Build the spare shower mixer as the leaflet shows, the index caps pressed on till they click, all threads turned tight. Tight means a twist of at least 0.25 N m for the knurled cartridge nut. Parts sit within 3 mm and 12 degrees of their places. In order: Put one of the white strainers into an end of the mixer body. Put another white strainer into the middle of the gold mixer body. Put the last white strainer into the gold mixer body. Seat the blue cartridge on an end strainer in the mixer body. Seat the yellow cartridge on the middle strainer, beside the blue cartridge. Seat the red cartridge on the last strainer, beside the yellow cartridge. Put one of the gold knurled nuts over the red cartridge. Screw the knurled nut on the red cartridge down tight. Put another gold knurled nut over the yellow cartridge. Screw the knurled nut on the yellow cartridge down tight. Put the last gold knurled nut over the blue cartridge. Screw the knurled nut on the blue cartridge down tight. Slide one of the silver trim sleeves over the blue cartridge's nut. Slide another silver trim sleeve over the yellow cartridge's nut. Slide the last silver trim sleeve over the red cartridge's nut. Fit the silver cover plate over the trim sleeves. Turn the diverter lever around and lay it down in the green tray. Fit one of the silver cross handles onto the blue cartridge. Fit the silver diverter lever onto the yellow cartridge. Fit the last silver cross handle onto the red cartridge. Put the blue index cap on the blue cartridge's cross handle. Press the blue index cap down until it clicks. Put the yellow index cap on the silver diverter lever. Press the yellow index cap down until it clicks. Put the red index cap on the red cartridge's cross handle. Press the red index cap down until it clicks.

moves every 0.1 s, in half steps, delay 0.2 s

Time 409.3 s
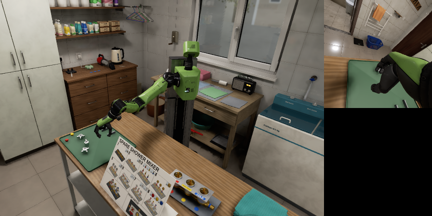C528 R413694525500600500401500487043t515518624i523575625m506576625r490540566e460675592

B520499434
B518499439
B515499450
B510499465
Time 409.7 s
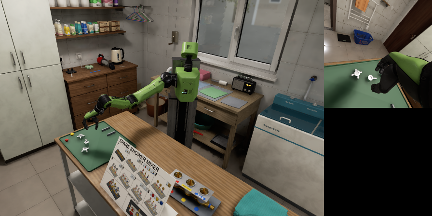C528 R387695546500600500400500506043t515518624i523575625m506576625r490540566e447675603

B505500482
R504498500
R506498498
hold
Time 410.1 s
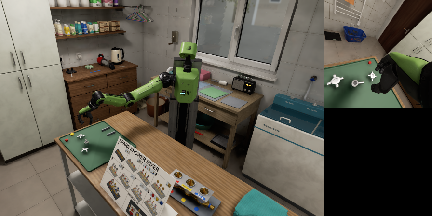C528 R376695558500600500401500515043t515518624i523575625m506576625r490540566e440675611

hold
hold
hold
R498500480500486500500
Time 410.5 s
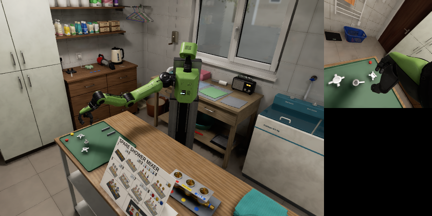C528 R377695557500600500401500515043t515518624i523575625m506576625r490540566e440675611

R493504460500474500500
R493522454500474500500
R493546458500480500500
R496572474
